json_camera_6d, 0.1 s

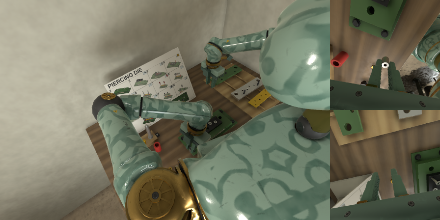R 237 -138 906, 11 61 79, 56 61 -55, 26. L 107 157 722, -4 71 70, 67 54 -51, 15. Base. Camera 779, -12 -60 -79
{"right": {"position": [0.237, -0.138, 0.906], "rotation": [0.818, -0.507, 0.272, 0.564, 0.612, -0.554], "gripper": 0.026}, "left": {"position": [0.107, 0.157, 0.722], "rotation": [0.743, -0.446, 0.500, 0.668, 0.544, -0.508], "gripper": 0.015}, "base": [0.000, 0.000, 0.000]}

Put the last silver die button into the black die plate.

{"right": {"position": [0.238, -0.142, 0.915], "rotation": [0.817, -0.509, 0.270, 0.565, 0.615, -0.550], "gripper": 0.026}, "left": {"position": [0.135, 0.115, 0.735], "rotation": [0.812, -0.382, 0.441, 0.581, 0.606, -0.543], "gripper": 0.000}, "base": [0.000, 0.000, 0.000]}
